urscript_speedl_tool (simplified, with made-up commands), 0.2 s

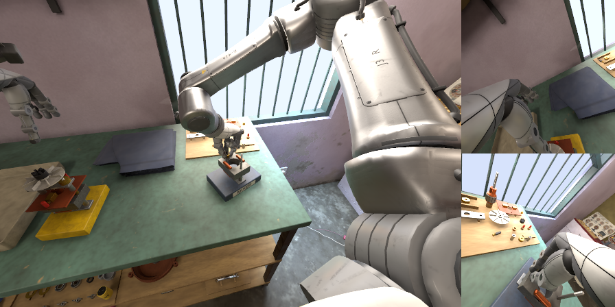R -12 390 454, 3 100 0, 66 -2 75, 1, tips 17 39 134, 25 53 135, 7 61 135, -11 46 60. L -445 220 364, 0 100 0, 46 0 -89, 104, tips 9 10 133, 25 -112 135, 6 -113 135, -11 -113 131. Base. Head -27 41. Camera 496, 0 65 76, 100 0 0

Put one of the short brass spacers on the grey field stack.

right: speedl(in_tool([0.000, 0.000, 0.000, 0.00, 0.00, 0.00]), a=5)
right: rq_move(255)
right: set_thumb([0.015, -0.050, 0.015])
right: set_index([-0.002, -0.008, 0.001])
right: set_middle([0.002, 0.035, 0.016])
right: set_ring([0.000, 0.000, 0.000])
left: speedl(in_tool([0.000, 0.000, 0.000, 0.00, 0.00, 0.00]), a=5)
left: rq_move(0)
left: set_thumb([0.000, 0.000, 0.000])
left: set_index([0.000, 0.000, 0.000])
left: set_middle([0.000, 0.000, 0.000])
left: set_ring([0.000, 0.000, 0.000])
set_base([0.000, 0.000, 0.00])
set_head([0.00, 0.00])
